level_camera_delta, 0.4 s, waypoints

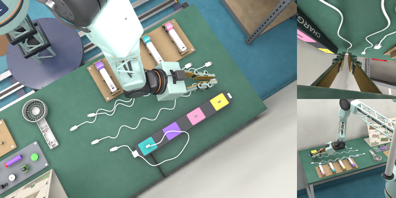R 249 975 273, 85 50 16, -23 7 97, 15. Base. Camera 1024, 1 98 20, 100 -1 0

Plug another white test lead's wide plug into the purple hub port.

R488417490461462514485 B500500500
